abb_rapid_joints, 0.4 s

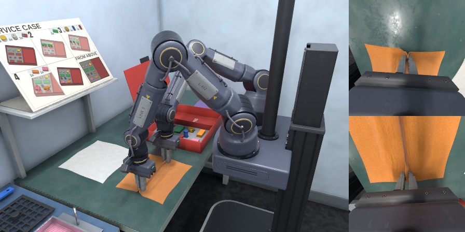R joints -36 75 22 81 -47 52 -5, 352 193 13, 0 -1 -100, 100 -3 0, 10. L joints 26 34 -9 114 -30 24 82, 356 391 14, 0 0 -100, 100 -2 0, 7. Torso joints 485. Base. Camera -101 1014 657, 41 -81 -42, -90 -44 -3
T_ROB_R: MoveAbsJ [-36.3,75.5,21.6,81.5,-47.3,51.6,-4.8], vmax, fine, tool0;
T_ROB_R: g_MoveTo 9.8;
T_ROB_L: MoveAbsJ [26.3,33.6,-8.8,114.2,-29.9,24.1,82.1], vmax, fine, tool0;
T_ROB_L: g_MoveTo 6.8;
Set_torso [485.0];
Set_base [0.0,0.0,0.0];

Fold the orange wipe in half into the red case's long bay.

T_ROB_R: MoveAbsJ [-36.1,75.5,21.4,81.9,-47.5,50.9,-4.7], vmax, fine, tool0;
T_ROB_R: g_MoveTo 4.8;
T_ROB_L: MoveAbsJ [26.4,33.9,-8.9,114.4,-30.0,23.7,82.1], vmax, fine, tool0;
T_ROB_L: g_MoveTo 1.8;
Set_base [0.0,-0.2,0.0];
